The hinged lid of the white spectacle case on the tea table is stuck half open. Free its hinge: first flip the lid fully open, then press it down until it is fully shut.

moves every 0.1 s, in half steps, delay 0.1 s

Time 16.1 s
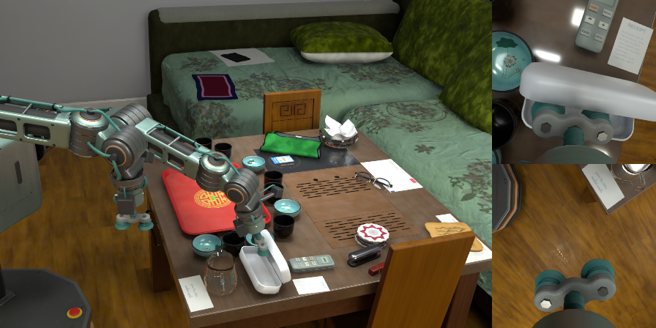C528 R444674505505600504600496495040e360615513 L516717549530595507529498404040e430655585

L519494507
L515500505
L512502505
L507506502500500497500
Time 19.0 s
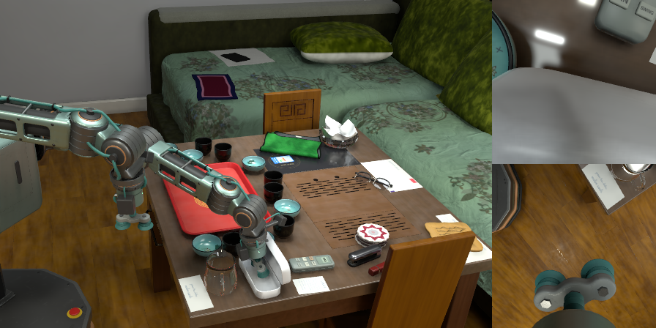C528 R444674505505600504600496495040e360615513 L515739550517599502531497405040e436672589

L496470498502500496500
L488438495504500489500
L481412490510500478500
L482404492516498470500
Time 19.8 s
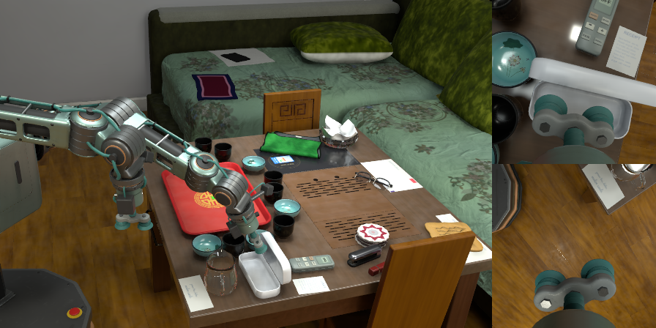C528 R444674505504600504600496495040e360615513 L514714549543589513532499405040e423649580

L533488511508500482500
L511496504
hold
L500500500499500498500
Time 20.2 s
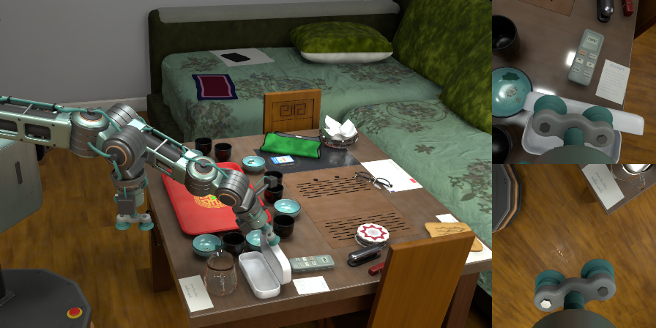C528 R444674505504600504600496495040e360615513 L521710551554582519532500405040e423653579

hold
hold
L515510508
L530518516501500502500
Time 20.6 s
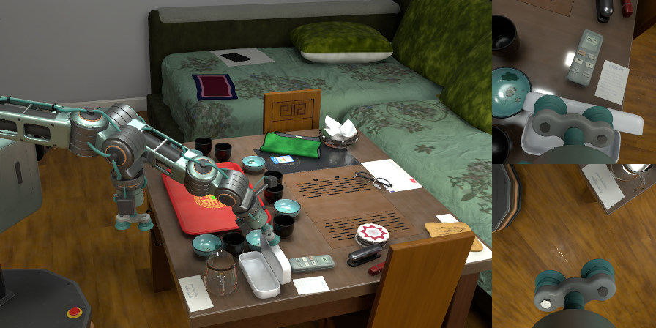C528 R444674505504600504600496495040e360615513 L521710551555582518532500405040e423653579

L529520515
L518516508
L514510504
L517508507
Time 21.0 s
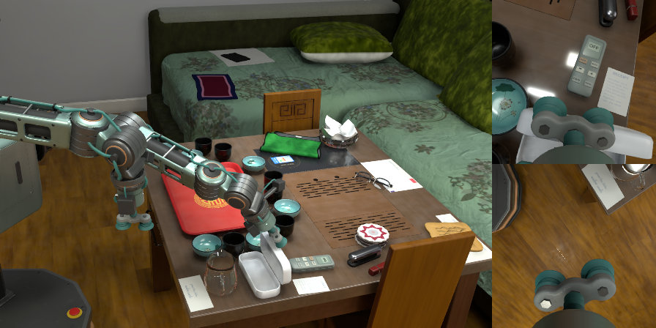C528 R444674505504600504600496495040e360615513 L526714553554582519532500405040e428659581

L519510507
L517508507
L511506504
L507502502
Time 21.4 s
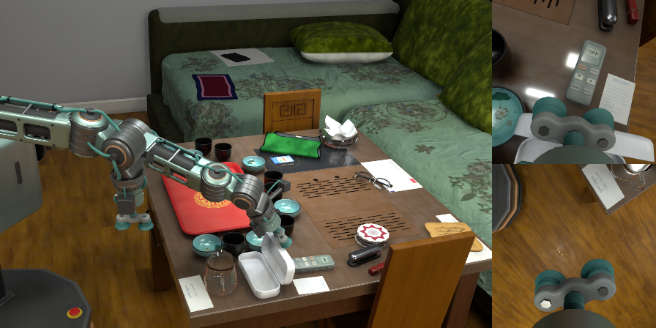C528 R444674505505600504600496495040e360615513 L530715554554582519532500405040e431665582

L503494500
L497488500
L483482493498500504500
L471482488497500508500
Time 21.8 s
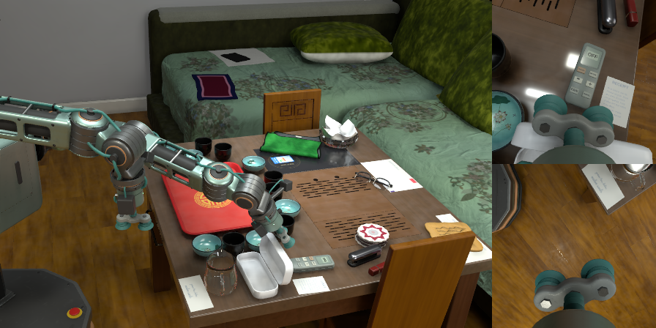C528 R444674505504600504600496495040e360615513 L530714555554582519532500405040e431665583

L478488493498500507500
hold
hold
hold
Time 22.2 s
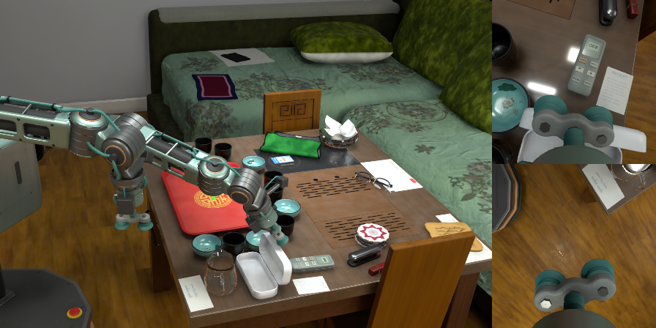C528 R444674505505600504600496495040e360615513 L526712553550585517532500405040e429660582

L488502492498500501500
L480504486
L489510491
L504518499
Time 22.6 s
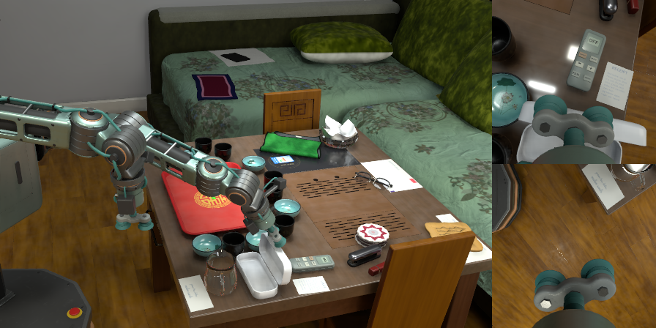C528 R444674505504600504600496495040e360615513 L524713552550585517532500405040e428659581

L508518503
L505514503
L497508500
L490506498
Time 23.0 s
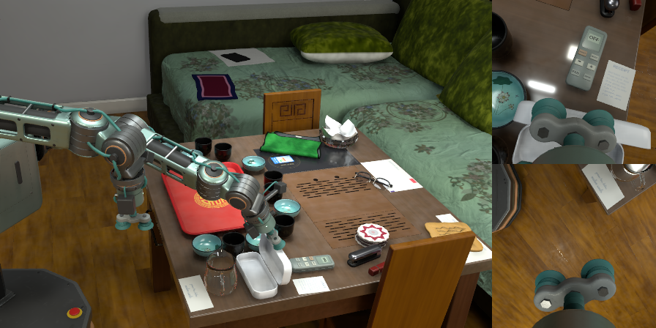C528 R444674505505600504600496495040e360615513 L525715552550585517532500405040e429661581

L485502495
L482502495
L483500493
L485496495
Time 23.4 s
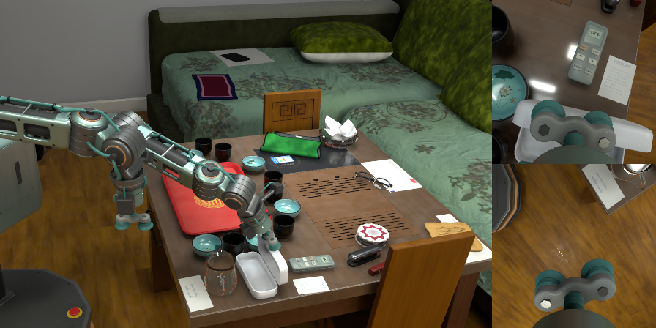C528 R444674505505600504600496495040e360615513 L522715551550585517532500405040e427658580

L489492496
L493488498
L500484500498500501500
L507484502500500503500
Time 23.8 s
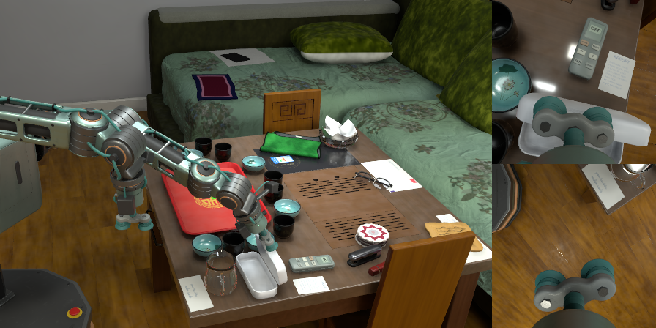C528 R444674505504600504600496495040e360615513 L520714550550585517532500405040e424654579

L507490502500500503500
hold
L500498500
hold
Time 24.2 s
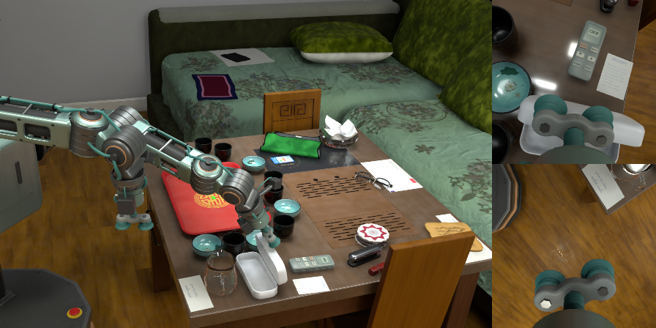C528 R444674505504600504600496495040e360615513 L521711550548586516532500405040e426655580

hold
hold
L505504503498498501500
L510508505497498505500
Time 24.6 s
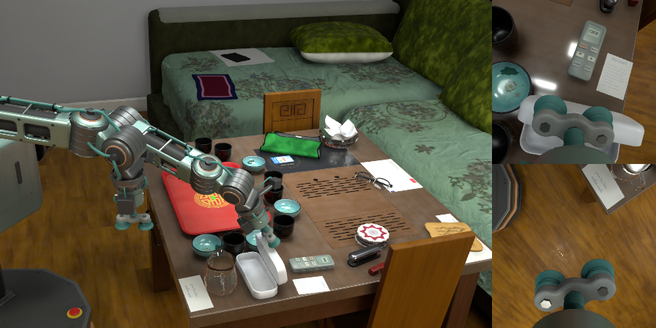C528 R444674505504600504600496495040e360615513 L521711550548586516532500405040e426655580

L508514506498500507500
L504516505498500504500
L493510498498500504500
L479504492498500504500
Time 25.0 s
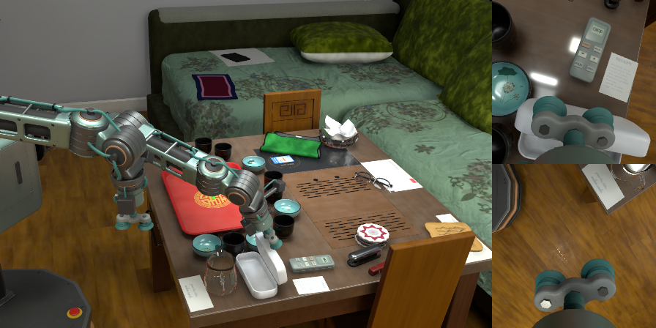C528 R444674505504600504600496495040e360615513 L522714551545588515533500406040e428659582

L471504488498500507500
L468506488497500508500
L476512491496500511500
L485520495496500514500
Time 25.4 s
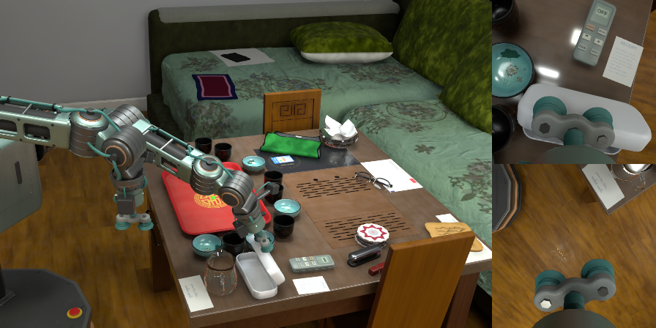C528 R444674505504600504600496495040e360615513 L517715549541590514533500406040e426654581

L492528499495500515500
L494534500493500517500
L497532500495500515500
L497530500495500512500
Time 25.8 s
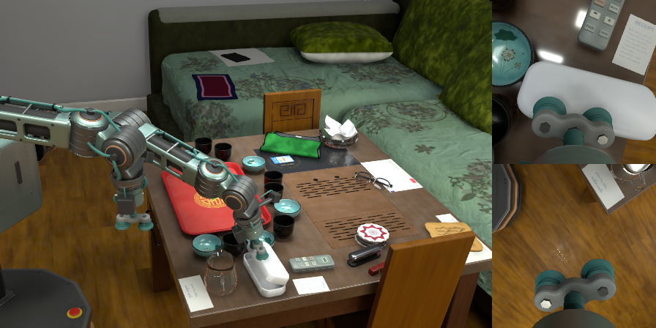C528 R444674505505600504600496495040e360615513 L514721548529595510533500406040e429658583

L496522498497500508500
L496514498497500505500
L497510500
L501510502
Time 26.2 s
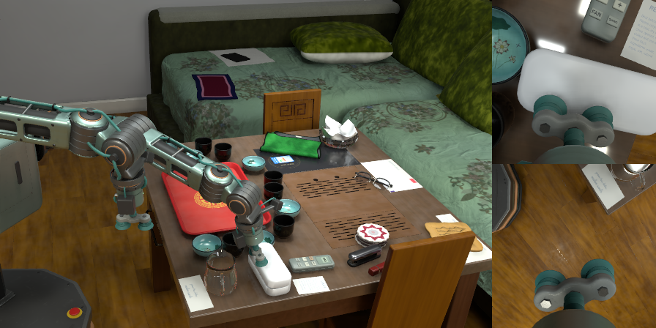C528 R444674505505600504600496495040e360615513 L513726548523597508533500405040e432662585

L503510500
L503512500
hold
hold
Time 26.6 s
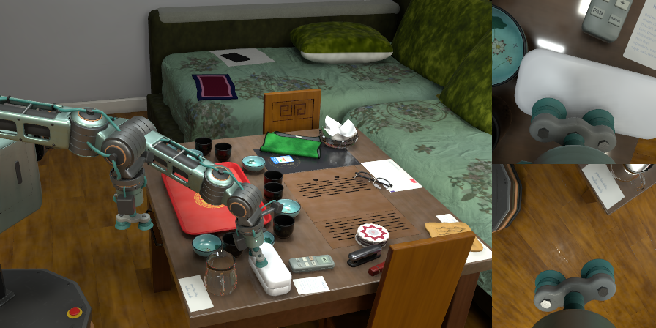C528 R444674505505600504600496495040e360615513 L514728548523597507533499405040e432664585

hold
L493472498503500495500
L489436496505500488500
L480410499507504481500
L471402507509508474500
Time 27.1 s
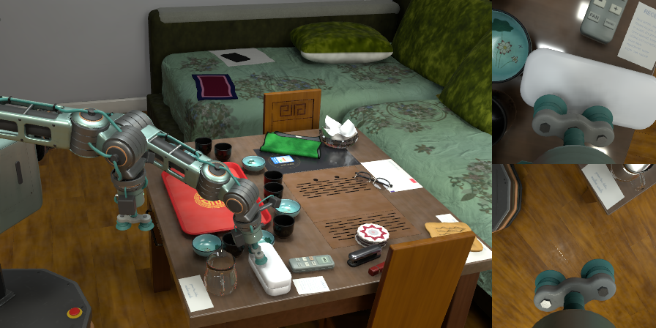C528 R445675505504600504600496495040e360615513 L513721548528596509533500405040e429657584

L462404520510512469500e422382496
L450412534510514469500e413384507
L440426544507514472500
L439438551506516473500e415406527
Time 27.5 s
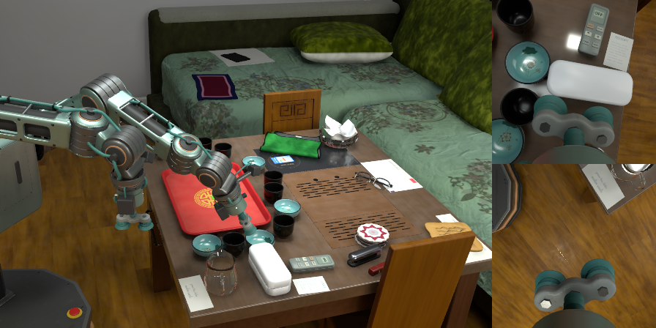C528 R444674505504600504600496495040e360615513 L504701552549587512524500403040e413632583

L450456544504514480500e436430530
L465476530504510486500e456458520
L482492516e477482507
hold
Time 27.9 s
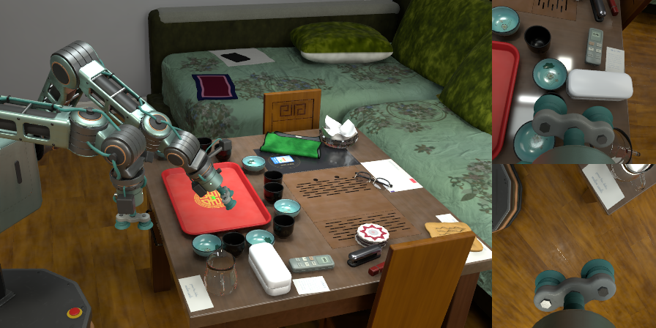C528 R444674505504600504600496495040e360615513 L494691562563577508514499401040e398616588

L500500500
hold
hold
hold
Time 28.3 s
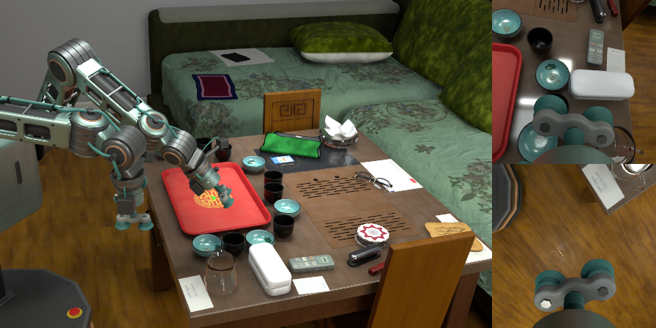C528 R444674505504600504600496495040e360615513 L493691562564577509514500401040e397615589

hold
hold
hold
hold
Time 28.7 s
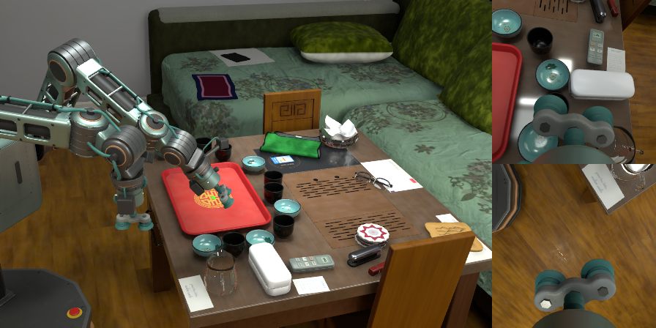C528 R444674505504600504600496495040e360615513 L493691562564577509514500401040e397615589

hold
hold
hold
hold
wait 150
done
